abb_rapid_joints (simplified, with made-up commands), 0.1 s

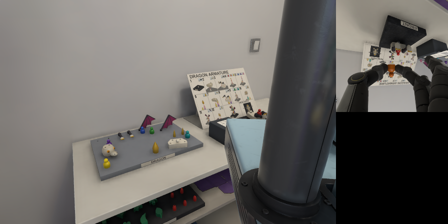R joints 46 39 20 118 67 46 126, 674 -92 166, 44 68 -59, -84 55 1, 16, tips 0 -22 176, 30 94 176, 0 17 177, -30 95 176. Torso joints 516. Camera -233 291 409, 93 17 -34, 17 -98 -4
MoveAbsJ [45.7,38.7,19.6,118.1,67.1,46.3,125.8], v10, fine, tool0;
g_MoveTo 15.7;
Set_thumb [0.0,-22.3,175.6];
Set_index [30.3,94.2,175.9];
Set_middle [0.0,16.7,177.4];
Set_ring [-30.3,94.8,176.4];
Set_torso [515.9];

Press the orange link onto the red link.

MoveAbsJ [47.8,43.3,19.2,117.0,68.2,48.3,124.3], v300, fine, tool0;
g_MoveTo 1.2;
Set_thumb [0.0,-12.0,171.7];
Set_index [30.3,94.3,175.8];
Set_middle [0.0,0.4,170.6];
Set_ring [-30.3,95.4,175.9];
